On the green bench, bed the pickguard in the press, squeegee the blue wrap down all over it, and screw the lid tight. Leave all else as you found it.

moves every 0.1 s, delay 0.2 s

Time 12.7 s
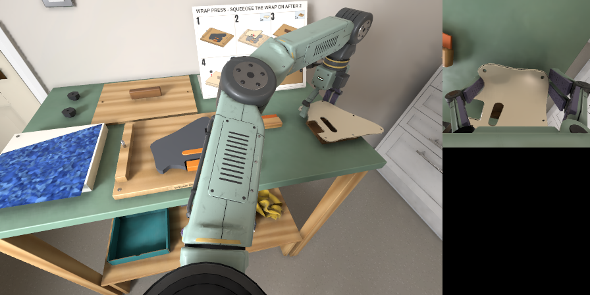C545 R578598392500600500583500556113e511549333 E489546

R459477467498481500500e443484492
R454480464498479500500e440497494
R451485466498479500500e440498489
R447489470498478500500e441500486
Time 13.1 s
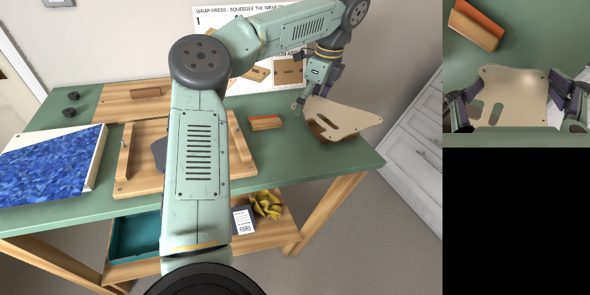C545 R564587380500600501568499573113e492539331 E489546

R444495475498478500500e444505484
R441501479499478500500e444505479
R439504482499478500500e446502473
R439505483498478500500
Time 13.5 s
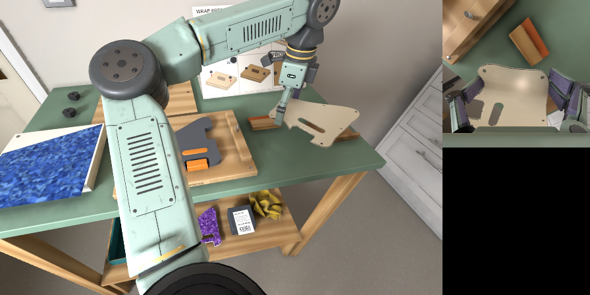C545 R541584368500600501541499591113e467539325 E489546

R438506483498478500500
R438506484499478500500
R438506484499478500500e457503459
R439505484499478500500e461505458
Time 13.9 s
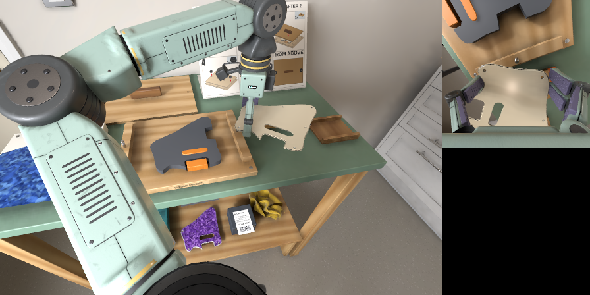C545 R516586360500600501511499599113e445539311 E489546

R439506484499478500500e465505456
R439506484499479500500e469504453
R439506484499479500500e473505453
R442506484499479500500e478506455
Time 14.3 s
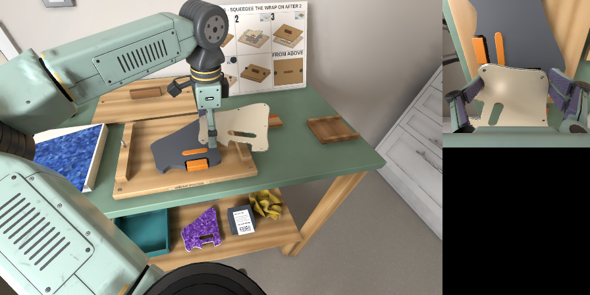C545 R490589353500600500478500598113e428541292 E489546

R450508487500482501500e483506462
R461510490500486501500
R475513493500491500500
R487514497500496500500
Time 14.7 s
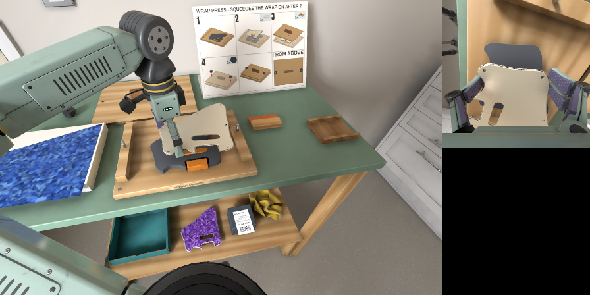C545 R467592347500600500452500588113e418544273 E489546

R495511499
R499507500
R500503500500500500500
hold
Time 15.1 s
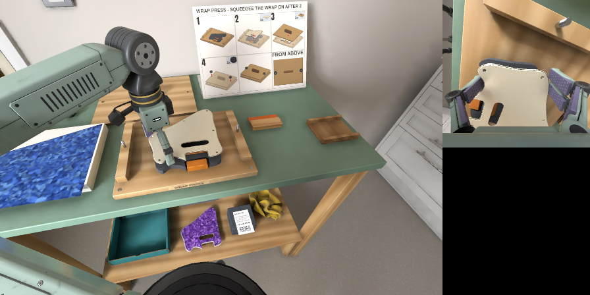C545 R462597345500600500447500585113e416546268 E489546

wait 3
R501501499
R501501498
R500502496
R500503495501499500500
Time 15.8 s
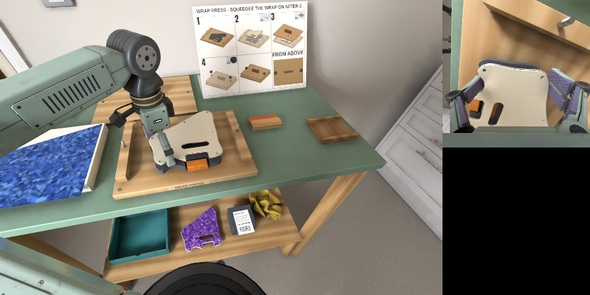C545 R462598345500600500447500585113e416546268 E489546

R500505495
R500506496
R500508497
R500509497
